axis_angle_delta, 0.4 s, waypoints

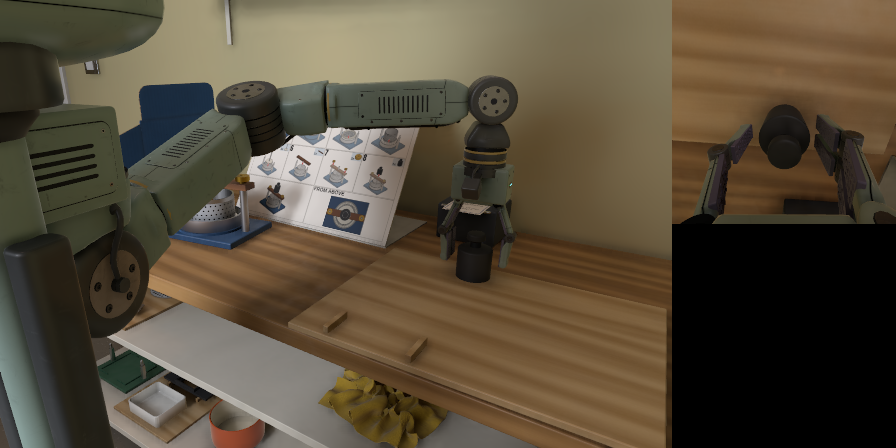R 698 -327 51, 0 0 -100, 6 100 0, 78. Base. Camera -60 -438 356, 85 41 -33, 43 -90 0

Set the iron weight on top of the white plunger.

position: 0.0 0.1 -0.8; rotation: 0.60 0.30 -0.74 0.3
base: 0.0 0.0 0.0
